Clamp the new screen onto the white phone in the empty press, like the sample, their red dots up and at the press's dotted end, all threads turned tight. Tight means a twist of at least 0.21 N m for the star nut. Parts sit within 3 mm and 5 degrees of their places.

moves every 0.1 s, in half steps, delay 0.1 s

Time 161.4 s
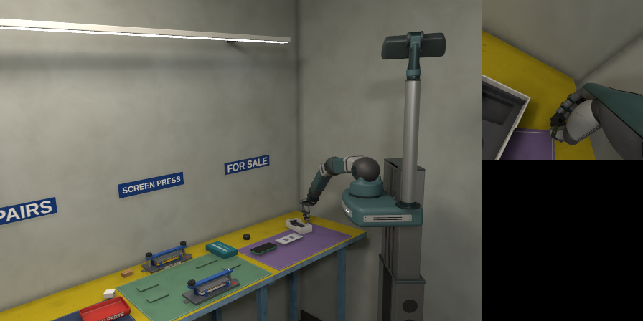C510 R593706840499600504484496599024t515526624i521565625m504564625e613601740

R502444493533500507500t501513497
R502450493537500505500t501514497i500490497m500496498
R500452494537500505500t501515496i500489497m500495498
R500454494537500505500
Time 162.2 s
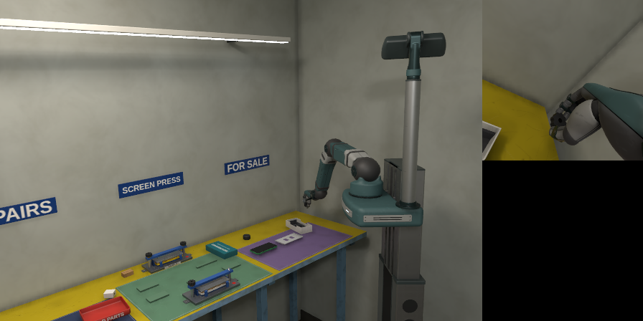C510 R593684839492586550486450585023t515526624i521565626m504564625e613580740

hold
hold
hold
R474500491500496500500
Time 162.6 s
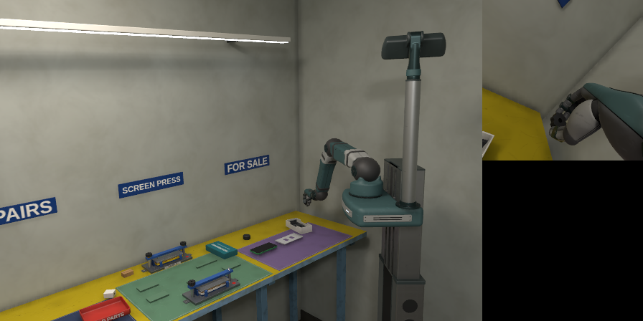C510 R593682839491583555486445582023t515526624i521565626m504564625e613580740

R446500481500492500500
R417500469500486500500
R402500461500484500500
R394498455500482500500
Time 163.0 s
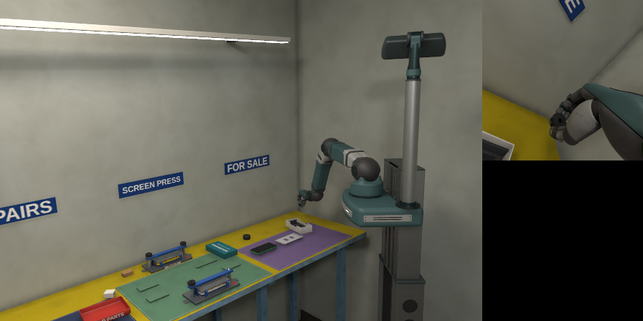C510 R581682834487583554481445581023t515526624i521565626m504564625e609579739

R395500450500482500500
R396500446500482500500
R397500443501482502500
R398500439501482502500
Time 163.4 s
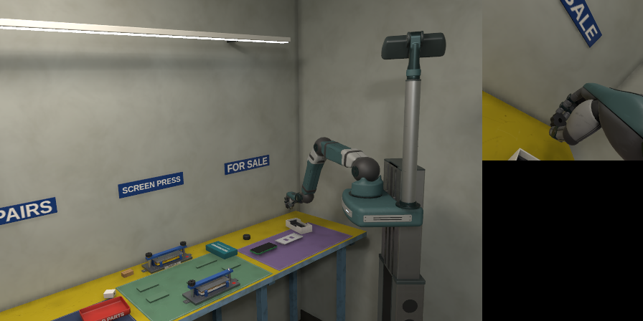C510 R560682824481583552470444578023t515526624i521565626m504564625e599577736

R401500436500482500500
R404500433500480500500
R406500430500482500500
R408500425500480500500
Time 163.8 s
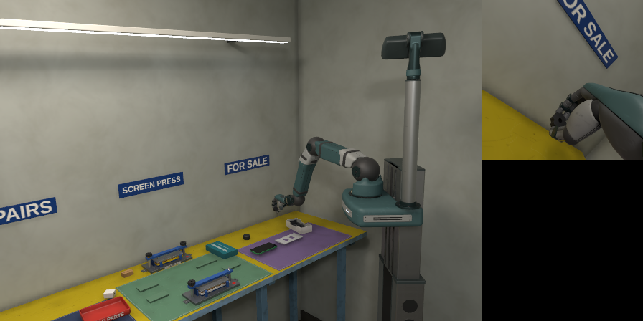C510 R540682811474583549461444573023t515526624i521565626m504564625e589576731

R410500423500480500500
R413500420500480500500
R415500419498482501500
R418500416498482501500
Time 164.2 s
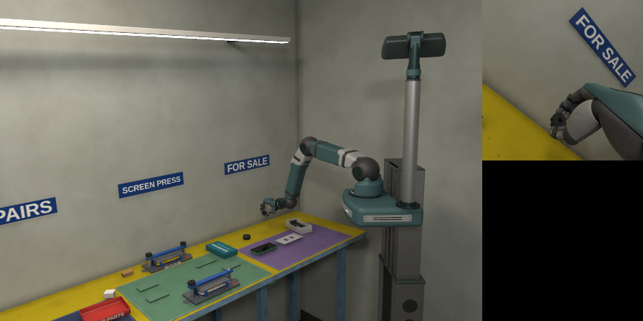C510 R522682796468583546451444567023t515526624i521565626m504564625e579574725

R421500413500480500500
R425500410500480500500
R428500407500480500500
R432500406501480502500
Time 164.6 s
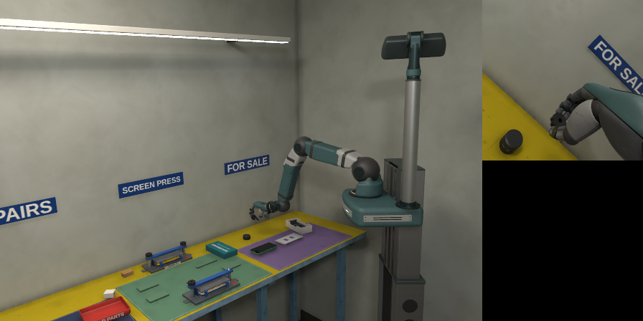C510 R509682780463583541443445561023t515526624i521565626m504564625e571573718

R435500403500480500500
R440500399498480501500
R442500398498480501500
R445500395500480500500
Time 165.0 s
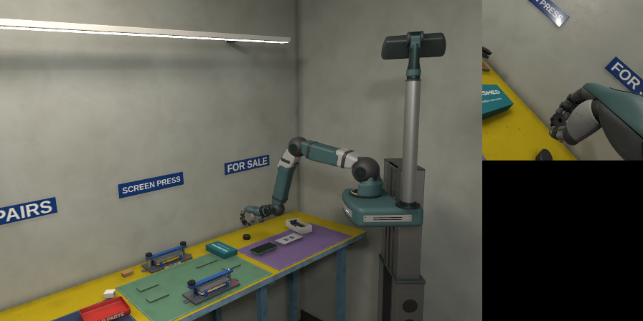C510 R494682758457583535435444552023t515526624i521565626m504564625e563572709

R449500394500480500500
R453500393500480500500
R457500392498480501500
R460500389498480501500
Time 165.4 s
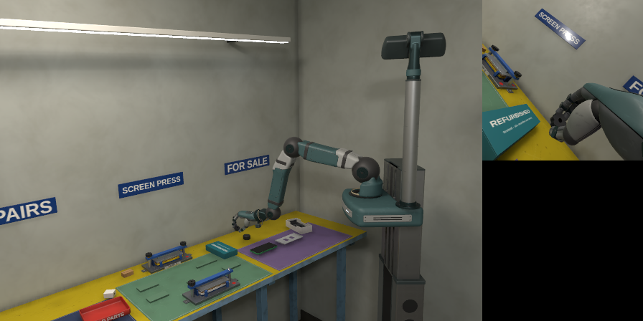C510 R484682737452583529428444542023t515526624i521565626m504564625e557571700

R466500387500480500500i499488496
R470500386500478500500
R474500385500480500500
R477500384500480500500
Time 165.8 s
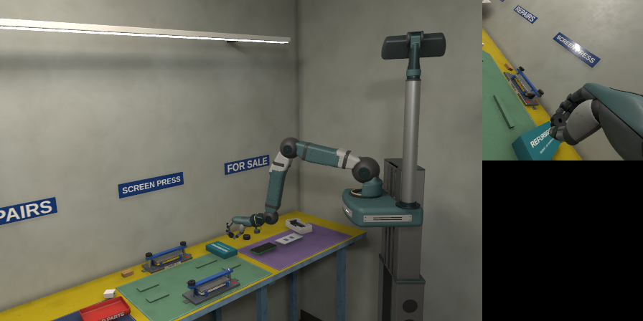C510 R478682714449583522423445531023t515526624i521564625m504563625e551569689

R482500384500478500500
R486500383498478494500
R488500385497480489500
R492498392494480479500
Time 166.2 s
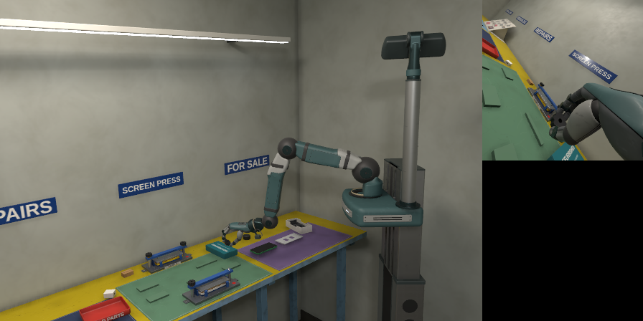C510 R474682691448585514418447520023t515526624i521564625m504563625e548568678

R497498399493482469500
R498496402493482464500
R501496406495482464500
R501498408495484464500
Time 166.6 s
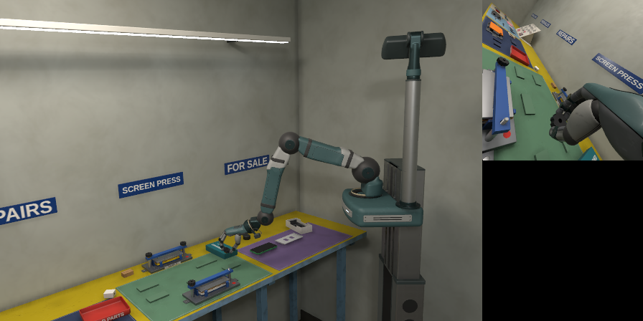C510 R474682670466594504407466510023t515526624i521564625m504563625e548560667

R505502413497484463500
R505516434498488467500
R502528458498492471500
R500534479497496478500
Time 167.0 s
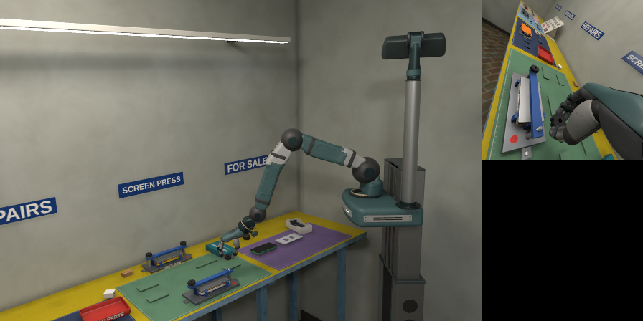C510 R476685655489599501401489501023t515526624i521564625m504563625e549556658

R498530492500498485500
R499518498500500492500
hold
hold
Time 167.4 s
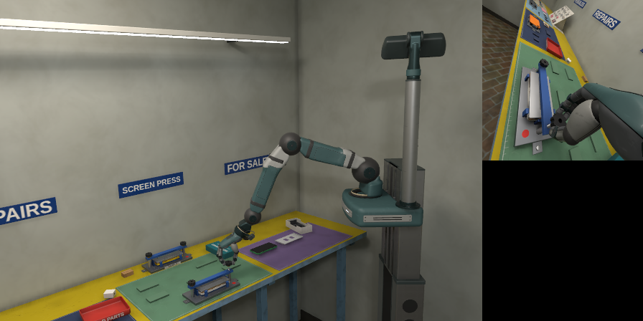C510 R476689654499600500400499501023t515526624i521564625m504563625e548560657

hold
R500508500
R500514500
R500516500
R498514501501500502500
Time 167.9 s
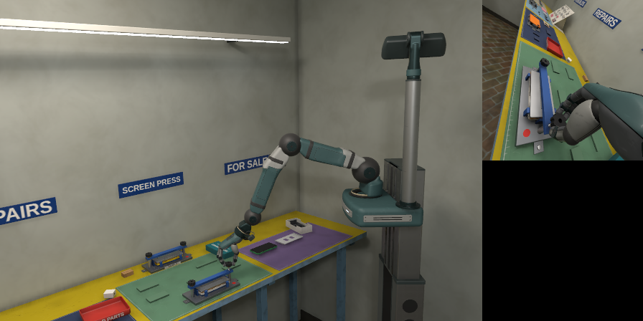C510 R476691653499600500400499501023t515526624i521564625m504563625e547561657

R500512500
R500510500
R500506500
R500504500t502516496i499490497m501497499
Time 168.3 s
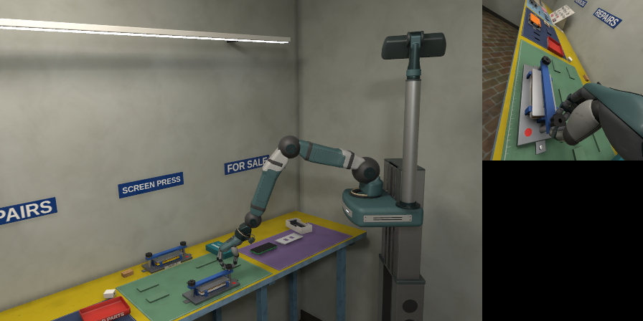C510 R476693653498600500400498500023t515525624i521564625m504563625e546563657

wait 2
Rt501508499i500495499m500499500
Rt499500500i501500500m499500500
Rt500498500i500502500m500502500
Rt500496500i500504500m500504500
Rt500490500i500512500m500513500
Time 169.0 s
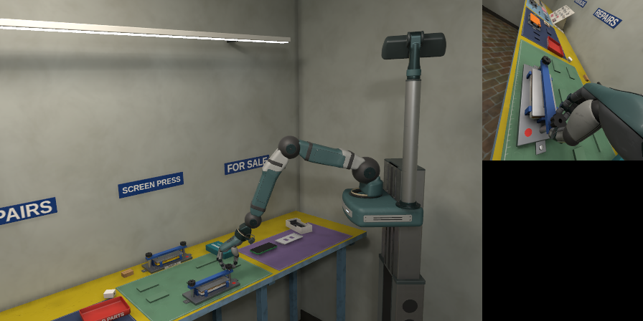C510 R476694653498600500400498500027t514523625i521565625m504564625e546563657

Rt501488500i500514500m500515500
Rt501493500i500511500
Rt500498500i500505500m500505500
Rt500501500
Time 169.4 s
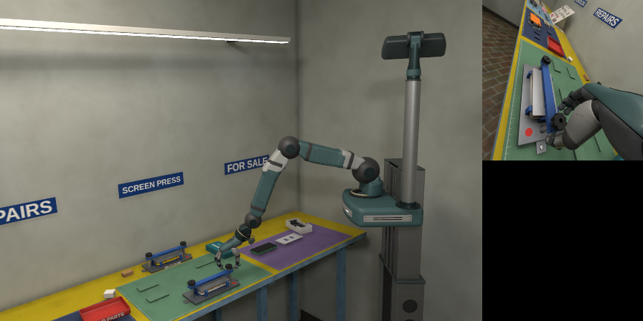C510 R476694653498600500400498500051t515513625i521579625m504579625e546564657

hold
R494500502
R484500503499500498500
R475500493501498496500
R468500470499494498500
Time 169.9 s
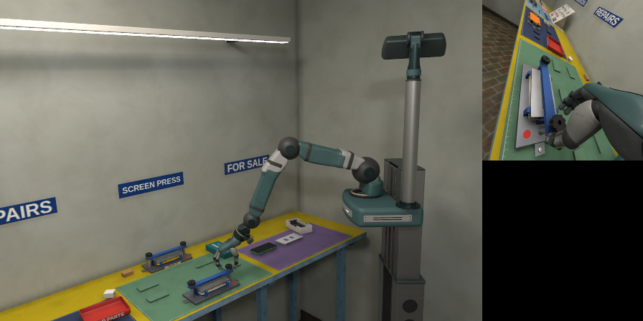C510 R475694654499600500400499501050t515514625i521579625m504579625e546564657

R461500468500494500500
R448498487t502505500
R449498519500504500500t501508500
R468500547498508501500t497509499
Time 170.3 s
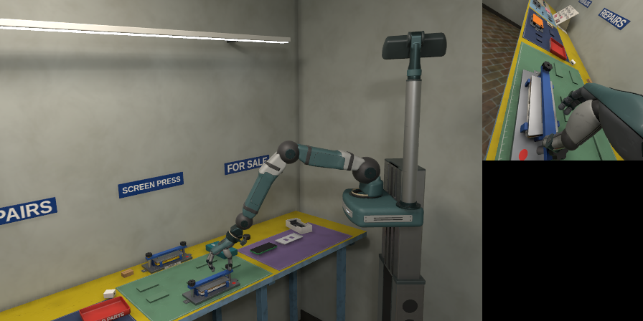C510 R466694649500600500400500498055t519509625i521579625m504579625e545568655

R500500554501510502500t493507499
R535502546501506502500t491501499
R551504518t493496500
R553504482500496500500t496493501
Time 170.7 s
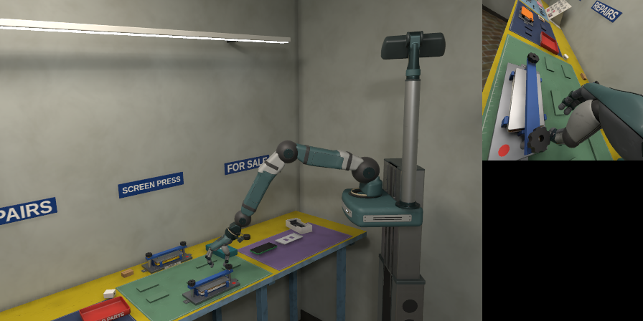C510 R467694659500600500400500504042t514522623i521579625m504579625e545569659

R530502455500492500500t498494501
R502500445500490500500t503494501
R472500456t507497501
R450500480t510502501
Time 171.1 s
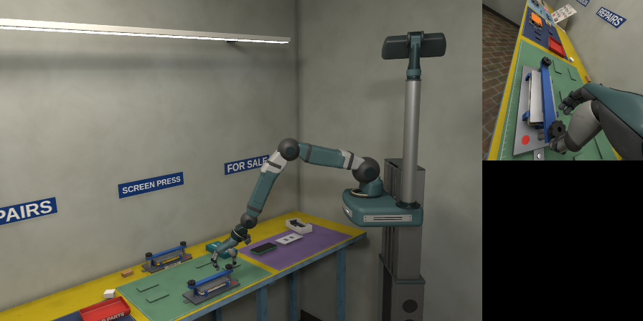C510 R472694651500600500400500498056t508508624i521579625m504579625e546566656

R447500512500502500500t507508500
R460500541500506500500t502512500
R491500555501508502500t496512500
R526500551500508500500t493507500
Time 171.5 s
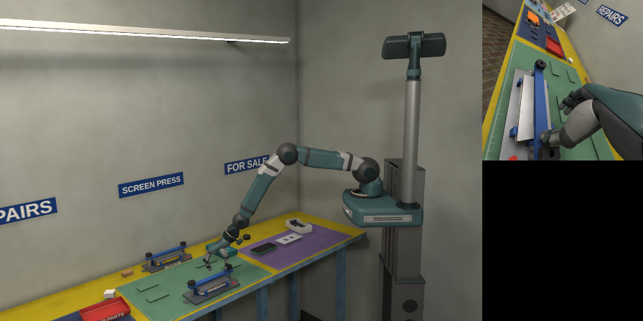C510 R463694654500600500400500501049t525516624i521579625m504579625e544570656

R549502525500504500500t491500500
R555504490500498500500t492494500
R540504459500492500500t495491501
R510504443500490500500t500489501
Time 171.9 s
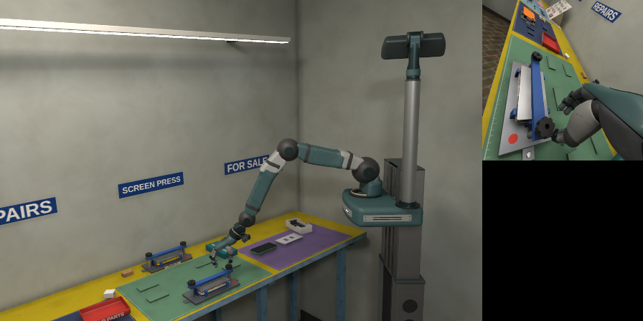C510 R471694657500600500400500503042t509523623i521579625m504579625e545566659

R479502450500492500500t507492501
R453500470t510499501
R445500506500502500500t509506501
R457500538501506502500t505511500
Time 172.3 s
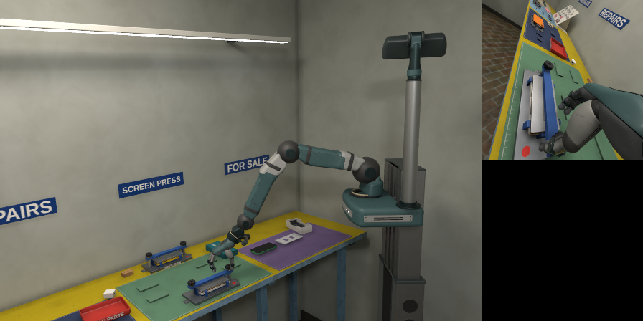C510 R467695649500600500400500498061t516504624i521579625m504579625e545568655

R485500555501508502500t499513500
R519500555500508500500t492510500
R545502532t489501500
R558504497500500500500t491495500
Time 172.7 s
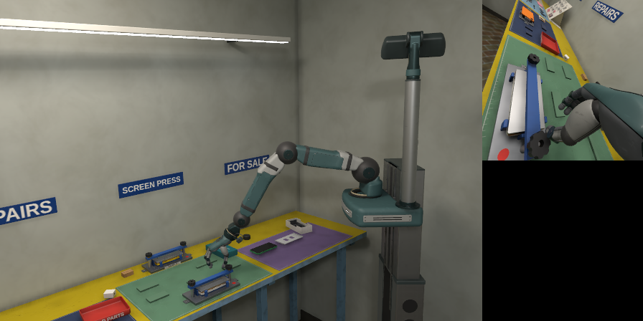C510 R465694659500600500400500504040t520524624i521579625m504579625e545569659

R543504464500494500500t495491501
R516504443500490500500t499490501
R484502446500490500500t506492501
R457500467t509498501
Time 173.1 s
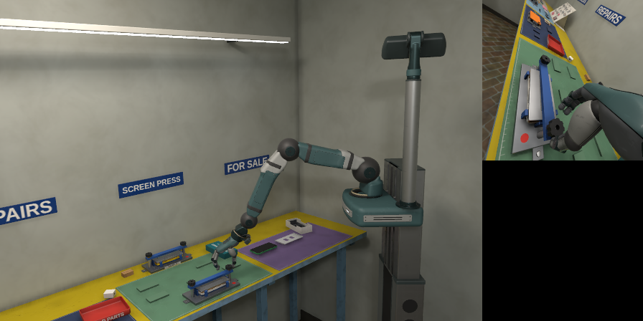C510 R472695654500600500400500500051t506513624i521579625m504579625e546566657

R446500500t508505500
R454500533501506502500t504510500
R480500550501508502500t499512500
R512500555500510500500t494510500
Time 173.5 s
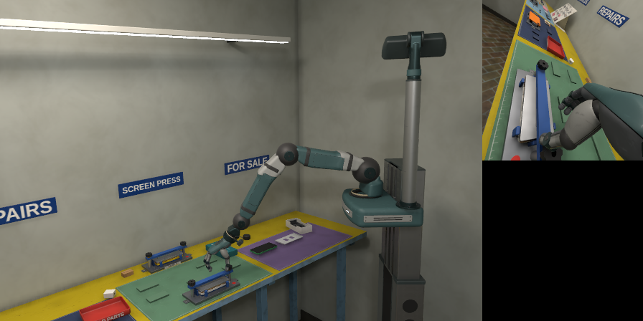C510 R464695651500600500400500499057t525508624i521579625m504579625e544570656

R540502536t489502500
R556504506500500500500t490496500
R548504471500494500500t493491501
R523504445500490500500t498490501
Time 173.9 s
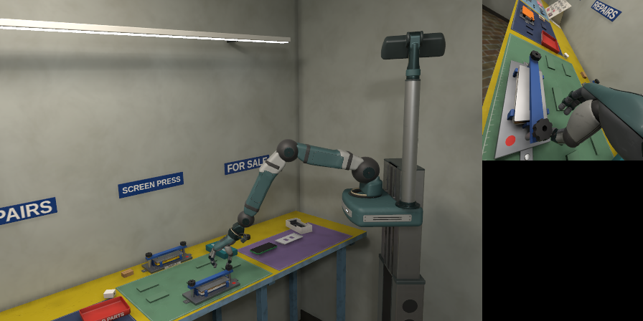C510 R470694658500600500400500503041t512523623i521579625m504579625e545567659

R514502456500492500500t504491501
R522498491500498500500t509497501
R526494515500504500500t508501501
R517496516t504502500
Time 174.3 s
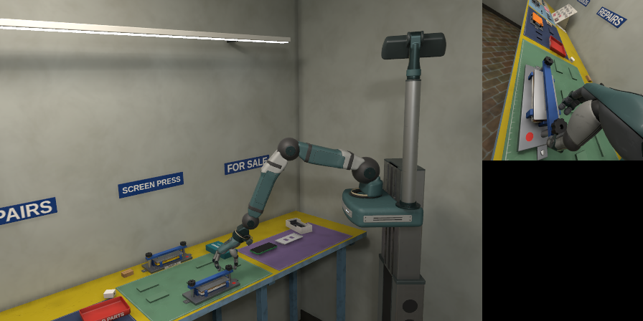C510 R475695652500600500400500500053t512511624i521579625m504579625e546565656

Rt502503500
hold
hold
R500500500511486501500t500503500i500498500
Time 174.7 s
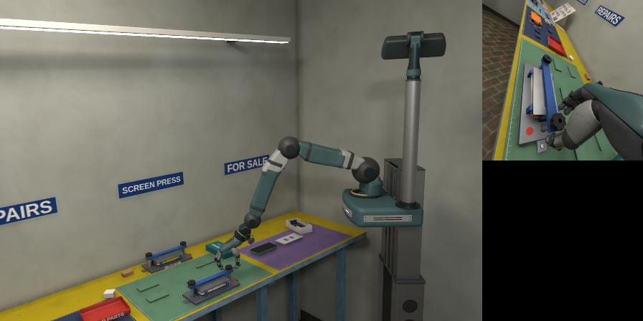C510 R476694653500600500400500501050t515514624i521579625m504579625e546564657

R501500498521470502500t501512499i500492499m500496500
R502502493535452506500t500504500i500497500m500499500
R503502491545438511500t501514498i499491499m500494499
R508504491554432519500t499497500i500501500m500499500
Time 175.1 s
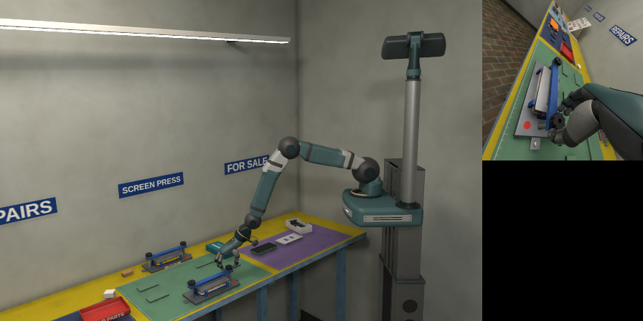C510 R476694653495598517403499476040t516521624i521575625m504577625e546564656

R510504493551438524500t499502500i500496500m500496500
R507502494534460517500t499496501i500497501m500496501
Rt500498501
Ri500495500m500496500
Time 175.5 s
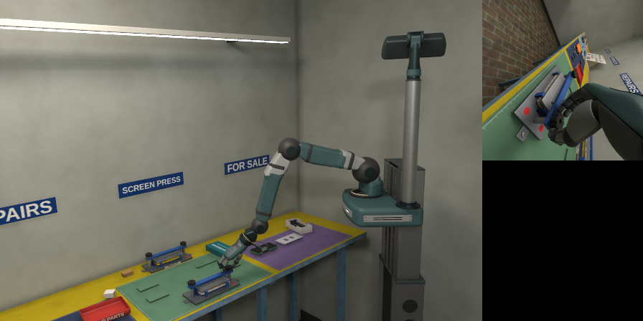C510 R477694653472588539418500443035t515522624i521570626m504572625e546565653

Ri500494500m500495500
Ri500494500m500495500
Ri500499500m500495500
Rm500495500
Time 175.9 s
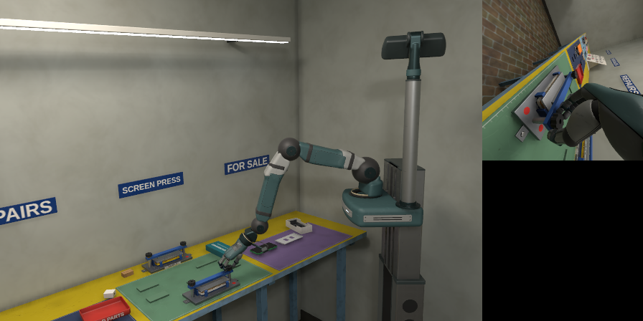C510 R477694653473588539418500443031t515520625i521566626m504567625e546565653

Rm500495500
R501500502m500495500
Rt500509499i500493499m500498499
Rt501520495i500487496m501495497
Rt502530491i499480493m501492496
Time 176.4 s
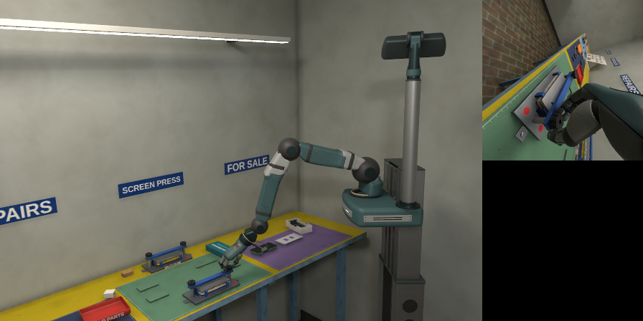C510 R476694653473588539418500443028t515521625i521566626m504563626e546565653

Rm501491496
R501500502496504499500t501519495i499485495m500493497
R497498505476528489500t501522493i499483494m500492496
R492496509453556477500t501520494i499485495m500492497
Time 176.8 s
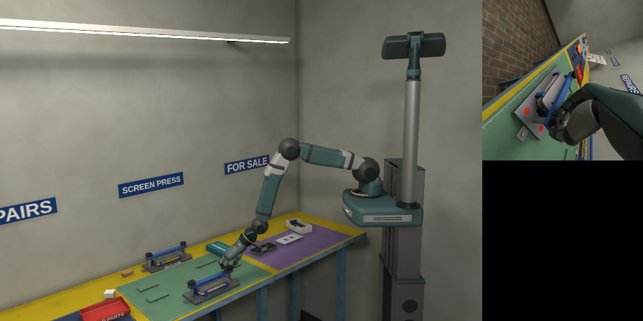C510 R477695653473588539417500444023t516525624i521564625m504563625e546565653

R493496511441574476500t503522493i499484494
R495496512441578484500t503525492i499482493m501491497
R497498511442580495500t504528490i499480492m501490496
R502498512442580501500t503524492i498482493m500491497
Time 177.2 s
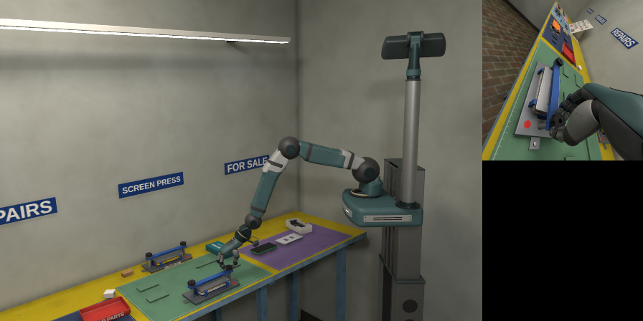C510 R476694653498599510401499486023t515526624i522564625m504563625e546564656

R503500511441578512500t504527490i498480492m500490496
R507502510441576520500t503524492i498482493m500491497
R511502509438572531500t503527490i498481492m501491497
R513502509438564537500
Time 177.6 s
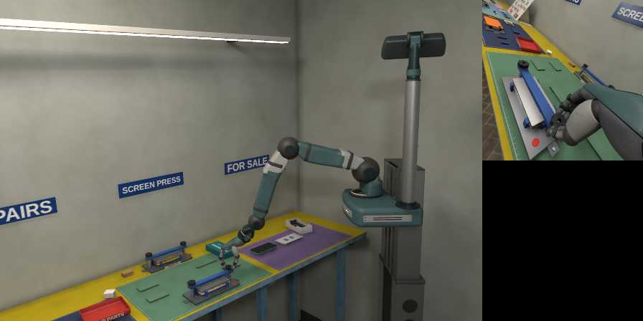C510 R476694654486595472408499540022t516526624i522563625m504563624e546565659

R510502505458540527500
hold
hold
R504498501498500501500
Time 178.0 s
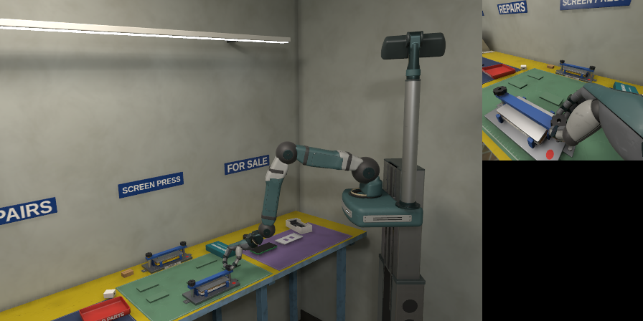C510 R476695654460580455425499566022t516526624i520563625m504563624e545570660

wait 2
R504496501500500500500t501521494i500485495m500494499
Rt500507499i500495499m500498500
Rt500499500i500501500m500501500
Rt500497500i499503500m500503500
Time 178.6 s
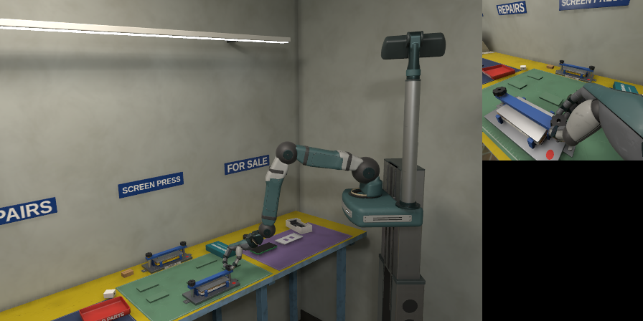C510 R476694654459579455425500566023t516525624i521563625m504563624e545570660

Rt500496499i499505499m500505499
Rt499492499i500511499m500511500
Rt499494500i501511499m500509501
R499500498t499497500i501507500
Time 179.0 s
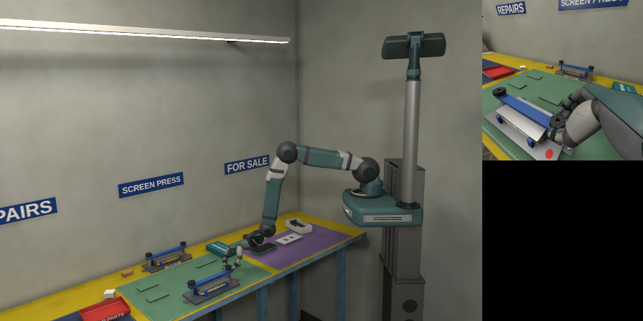C510 R477694655459579455425500566034t516520624i520570625m504569624e545570660

R498500499503496497500t500501501i501501501
R495498497521482485500
R493496496540462473500
R489496493555442469500i500499500m500501500
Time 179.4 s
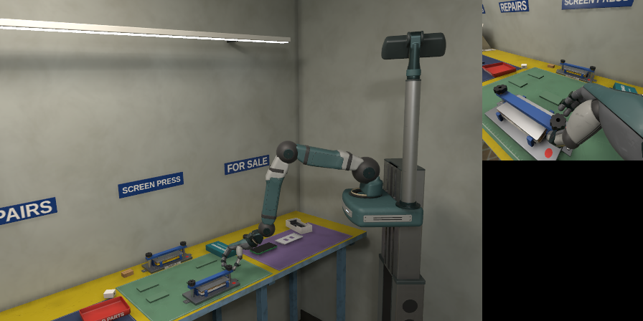C510 R477694654465583457422499563043t515518624i521576626m504575625e545568660

R491496490562426471500
R492496488567416480500
R496498487567412488500
R500500487565412499500
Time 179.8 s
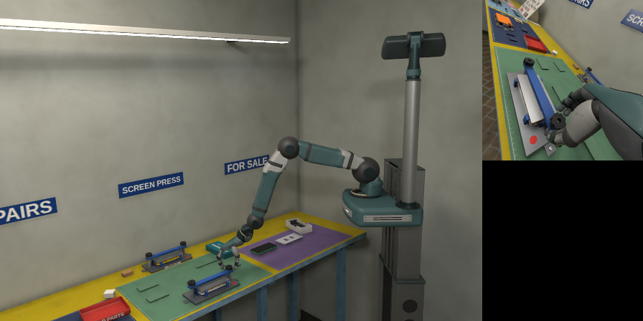C510 R476694654496599488402498518042t515518625i521575626m504575625e546564658

R505502488564414510500
R507504489562420519500
R510504491555432523500t500506500i500494500m500495500
R507502494534460517500
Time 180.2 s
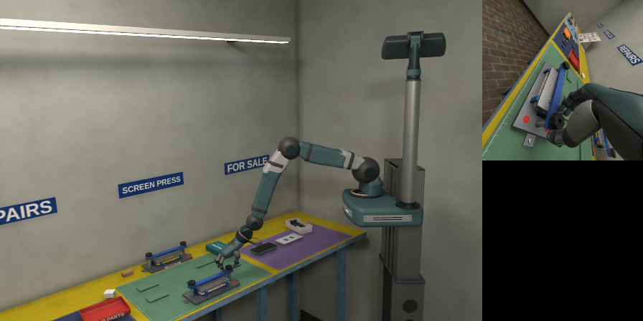C510 R476695653486595529409499459042t515518625i521575626m504576625e546564654

R504502499513484509500i500494500
Rt500505500i500494500m500495500
Rt500505500i500494500m500495500
Ri500494500
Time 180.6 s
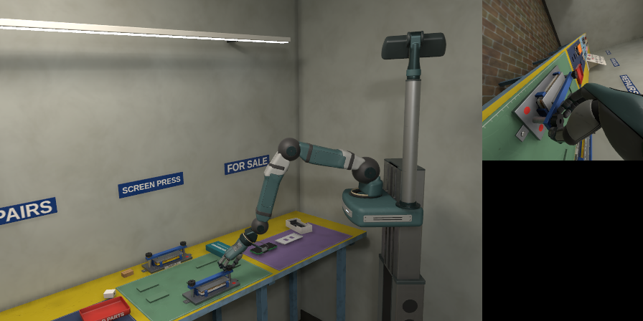C510 R477695653472588539418500443030t516524625i521568626m504570625e546565653

Rt500500499i500499499m500495500
Rm500495500
Rt500503499i500496499m501500500
Rt501515497i500489498m501498499
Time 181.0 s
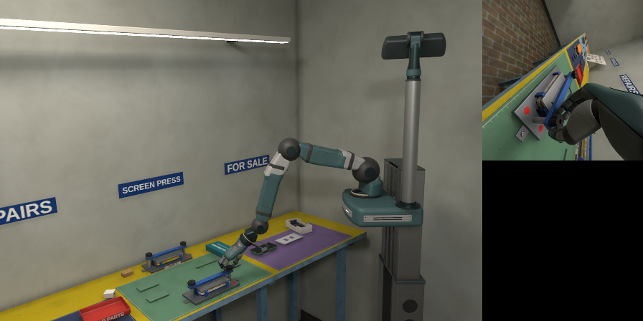C510 R477695653472588539418500443027t516524624i521567625m504565626e546565653

Rt502526493i499482495m501495497
Rm500493497
R498500501495504497500t502526492i499481494m500492497
R495498504475528487500t502528490i499479493m500491497
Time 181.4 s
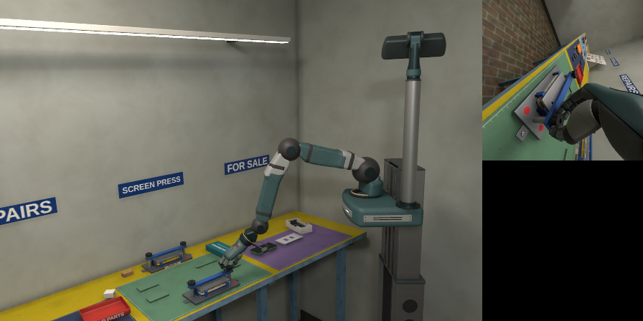C510 R477695653472588539418500443023t516527624i521566626m504565625e546565653

R492496507453556477500t503529489
R493496511443572478500t504530489i499479492
R493496512441578484500t506530489m500493497
R497496511442578495500t507531488i499478492m500492497
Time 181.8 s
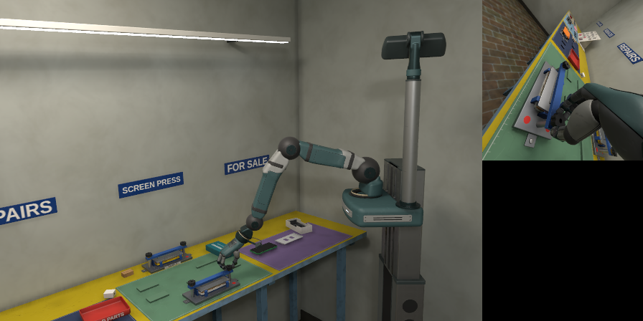C510 R476695653494598519404499473022t512527624i521565626m504564625e546564655

R500498513442578503500t509531488
R502498512441578512500
R506500513439576519500
R507502510438572531500t514530489m501492497
